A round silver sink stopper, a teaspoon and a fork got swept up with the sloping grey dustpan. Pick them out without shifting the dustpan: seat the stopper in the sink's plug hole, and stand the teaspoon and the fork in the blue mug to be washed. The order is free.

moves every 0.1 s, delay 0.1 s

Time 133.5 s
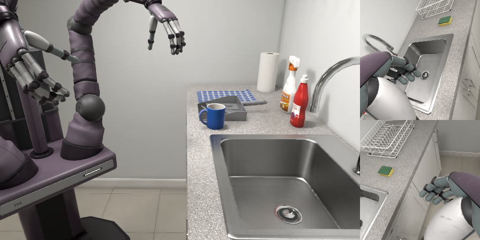C523 R439532392567566534511536407114t515476637i521609641m504609641r487610636l472611618e309510418 L485531486500600500431500573114t515524637i521391641m504391641r487390636l472389618e395515543

hold
R500498500 L500498500
R500492500e500493500 L500492500e500493500
R500484500e500484500 L500484500e500484500
R499475500e500476500 L499476499e500476500
R499469500e500472500 L499469499e501472499
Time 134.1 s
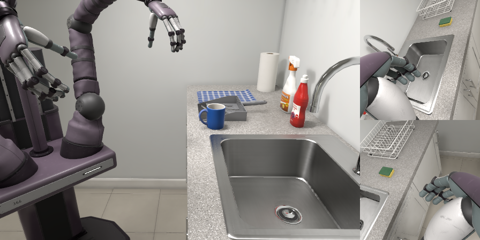C523 R439528392567566534511536407114t515476637i521609641m504609641r487610636l472611618e309506417 L485527486500600500431500573114t515524637i521391641m504391641r487390636l472389618e395511543

R499466500e501472500 L499466500e502471499
R499467500e501472500 L500467500e502471499
R500470500e501472500 L500470500e501472500
R500472500e500472500 L499472500e500472500
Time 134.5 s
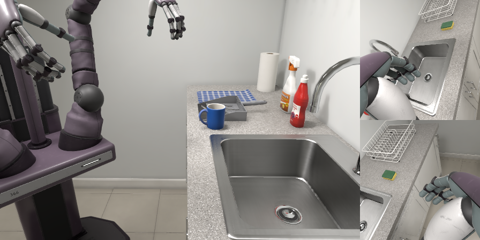C523 R439518392567566534511536407114t515476637i521609641m504609641r487610636l472611618e309497417 L485516486500600500431500573114t515524637i521391641m504391641r487390636l472389618e396502542

R500473499e500472500 L499472500e499472500
R499472499e500472500 L499472500e499472500
R499472500e500472500 L500472500e500472500
R499472500e500472500 L500472500e500472500
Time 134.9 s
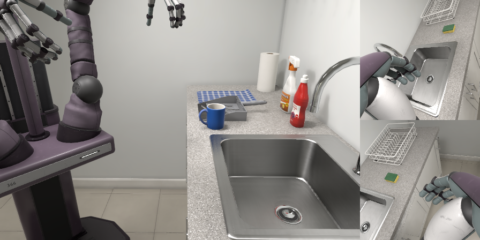C523 R439509392567566534511536407114t515476637i521609641m504609641r487610636l472611618e309488417 L485507486500600500431500573114t515524637i521391641m504391641r487390636l472389618e396493542

R500473500e500472500 L500472500e500472500
R500476500e499472500 L499475500e499473501
R500482500e498476500 L499482500e498477502
L499490500e498486501
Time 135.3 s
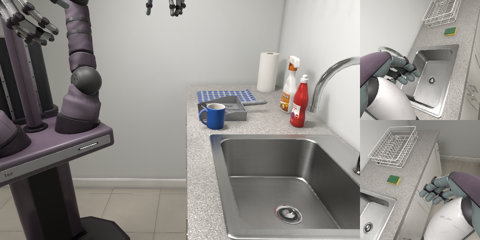C523 R439502392567566534511536407114t515476637i521609641m504609641r487610636l472611618e309481417 L485500486500600500431500573114t515524637i521391641m504391641r487390636l472389618e396486542

hold
hold
hold
hold
Li499500500m500512500r500504500
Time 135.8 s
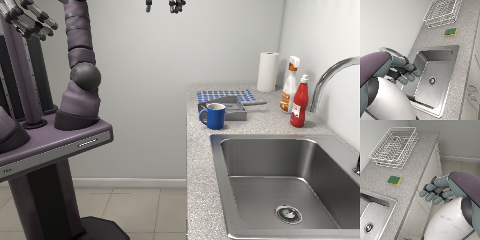C523 R439500392567566534511536407114t515476637i521609641m504609641r487610636l472611618e309478417 L485499486500600500431500573114t515524637i521391641m504391641r487390636l472389618e395482543

Li497500500m500543490r500528498l499516506
Li495500500m501564465r502567474l500554503
Li495500500m502556450r503569446l504577474
Lm502529453r503543440l506558445
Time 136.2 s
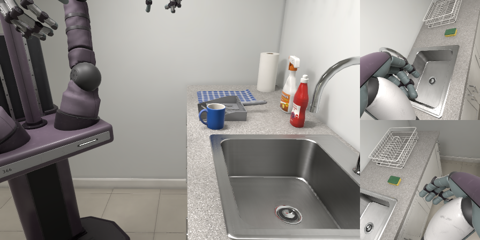C523 R439500392567566534511536407114t515476637i521609641m504609641r487610636l472611618e309478417 L485499486500600500431500573086t515525637i516391641m505456607r489456609l472446619e395482543

Ll505524446
Lm501502489r501501486l503502472
Lr500500496l501498490
L502501501500499500500t500493502i500508500l501498496
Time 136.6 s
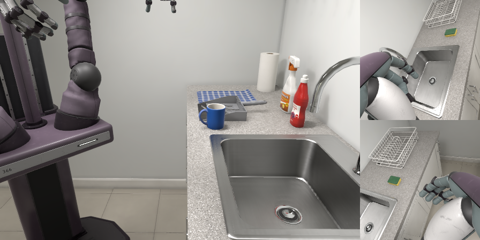C523 R439500392567566534511536407114t515476637i521609641m504609641r487610636l472611618e309478417 L485499486500600500431500573082t515525637i515391641m507465580r491468571l478470565e395482543

L507508506500495499500t500489502i500512500r500500499
L515516512500491498500t500486502i500512500l500500499
L522524518499486497500t500488501i500512500
L529530523498483496500i500512500
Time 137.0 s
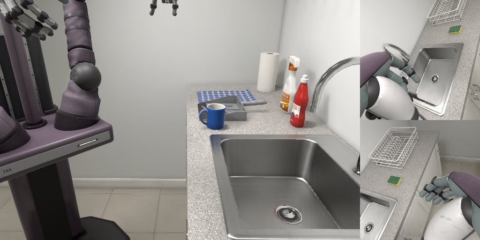C523 R439500392567566534511536407114t515476637i521609641m504609641r487610636l472611618e309478417 L488502488501600500427501568064t515513639i515403641m507465580r491468570l478468563e394482542

L534537528497480496500i500512496
L538541532496478496500i500512490
L541544534495477496500t500496498i500513483
L542545535493477496500t500492496i500511487
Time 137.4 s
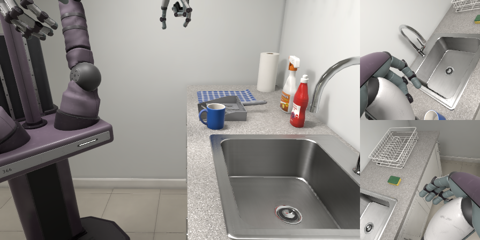C523 R439500392567566534511536407114t515476637i521609641m504609641r487610636l472611618e309478417 L501515498505600496412506548047t515506640i515423630m507465580r491468570l478469563e391482539

L542546535492478495500t500490491i500510493
L541546535490478494500t500489485i501510498
L540545535489479493500t499490485i500505499
L539544534488479493500t499488491i500504500
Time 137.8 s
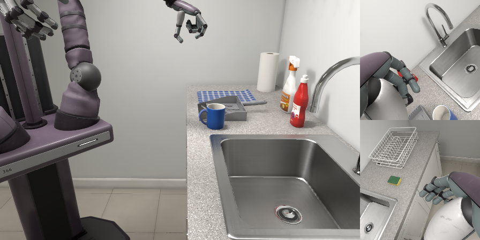C523 R439500392567566534511536407114t515476637i521609641m504609641r487610636l472611618e309478417 L515530508512599488404515524026t515491625i516435622m507465580r491468570l478469563e393479534

L537542533488479493500t500491496
L535540532488479493500t500497499i500503499
R499499499 L534538530488478493500t500502500i500501500
L532537528489478493500t500497500
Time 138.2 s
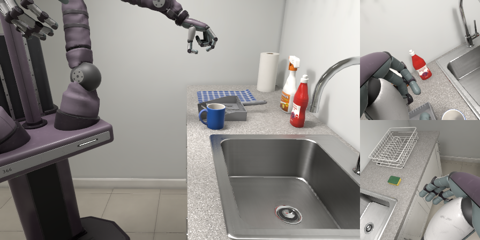C523 R439500392567566534511536407114t515476637i521609641m504609641r487610636l472611618e309478417 L528543518523595479403523499018t515485622i516438622m507465580r491468570l478469563e400476530

L531537527489478493500
L529537525489478493500t501495500
L528536523490478494500t501497499i501504498m500500499
R499500500 L525536521490479495500t501500500i500501500m499500500
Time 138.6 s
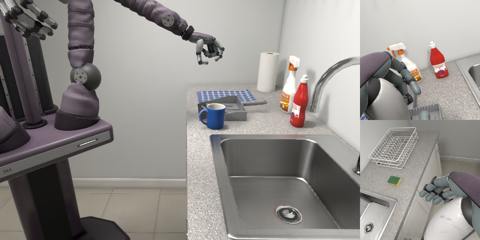C523 R439500392567566533511536407114t515476637i521609641m504609641r487610636l472611618e309478417 L538555526535590474408528473013t515480622i516438622m507465580r491468570l478469563e413473521

L522534519491480497500t500499500i500499500m500500501e547500477
L518532517492481498500m500500501e542503485
L515529515493482499500
L512527512494484500500
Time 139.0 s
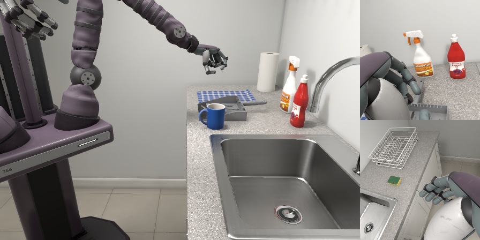C523 R439500392567566533511536407114t515476637i521609641m504609641r487610636l472611618e309477417 L546565532543587474417526451013t516479622i516437622m507465580r491468570l478469563e427474515

L511525511494485501500
L510523509494485501500e525508503
L509522508495486502500e522508509
L508521507495486502500e518509518
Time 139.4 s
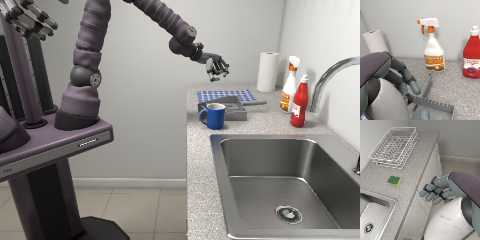C523 R439500392567566534511536407114t515476637i521609641m504609641r487610636l472611618e309478417 L550573535546586476426522436013t516479622i516437622m507465580r491468570l478469563e436476515

L508520506495487502500
L508521507494485503500
L509526507493483505500e513521551
L509532508492482506500e518527552
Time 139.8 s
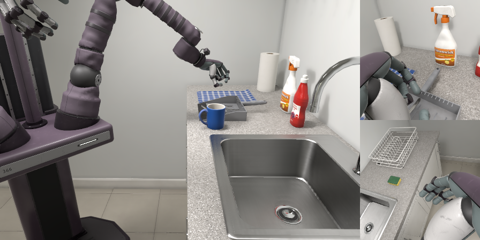C523 R439500392567566534511536407114t515476637i521609641m504609641r487610636l472611618e309477417 L553580538547586479437516424013t516479622i516437622m507465580r491468570l478469563e440480527

L509538507492483507500e523531547
L509541507494487507500
L509541506495491507500
L507539505496494506500
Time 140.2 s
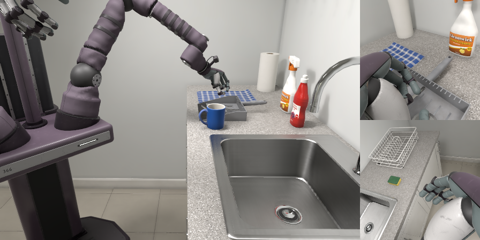C523 R439500392567566534511536407114t515476637i521609641m504609641r487610636l472611618e309478417 L556593540544588480450505414013t516479622i516437622m507465580r491468570l478469563e448491541

L506535504497497505500
L504525503498498504500
L502514502
hold
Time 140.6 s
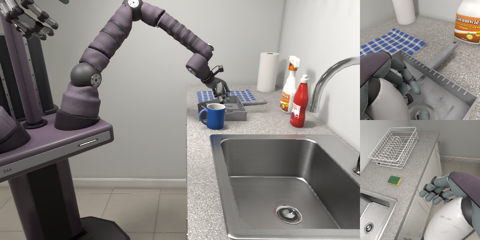C523 R439500392567566534511536407114t515476637i521609641m504609641r487610636l472611618e309478417 L558603541540589478452500412013t516479622i516437622m507465580r491468570l478469563e453498548

hold
hold
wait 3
L498497500
hold
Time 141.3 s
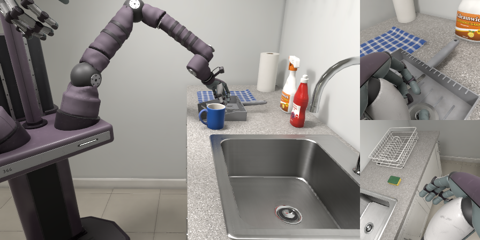C523 R439500392567566534511536407114t515476637i521609641m504609641r487610636l472611618e309478417 L558603541540589478452500412013t516479622i516437622m507465580r491468570l478469563e453499548

hold
hold
L498500499
L496507499
L493515500
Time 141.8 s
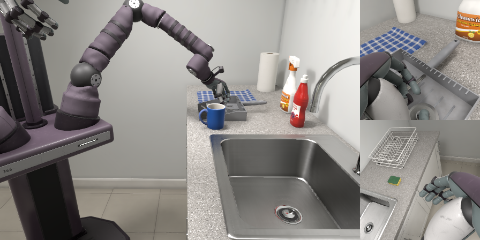C523 R439500392567566534511536407114t515476637i521609641m504609641r487610636l472611618e309478417 L558603541540589478452500412013t516479622i516437622m507465580r491468570l478469563e453499548

L493522500
L494525501e508514510
L496523501e509516511
L497520500
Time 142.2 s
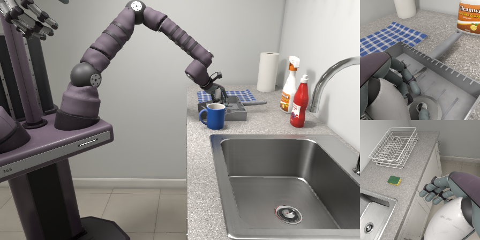C523 R439500392567566534511536407114t515476637i521609641m504609641r487610636l472611618e309477417 L556611542539589478452500412013t516479622i516437622m507465580r491468570l478469563e456502550

L498513499
L499507499501500499500
hold
hold
